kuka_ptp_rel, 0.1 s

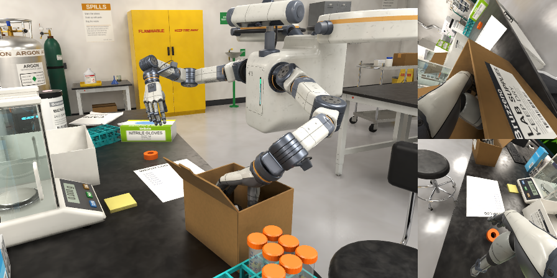R joints 75 49 -58 90 103 -92 -24, 425 -162 948, -27 -10 -96, 33 93 -18, 96, tips 15 -12 123, 21 106 124, 4 106 125, -13 107 122, -28 104 102. L joints 38 74 -34 50 122 -82 -115, 414 489 844, 32 2 -95, -27 96 -7, 76, tips 15 -1 125, 21 -92 126, 4 -92 125, -13 -93 122, -27 -94 107. Torso joints 506. Camera 691 1105 1249, -32 -90 -30, -94 35 -3

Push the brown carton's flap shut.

L: PTP_REL {A1 0.79, A2 0.68, A3 0.30, A4 0.87, A5 -0.29, A6 -0.72, A7 1.23}
L: GRIP(76.0)
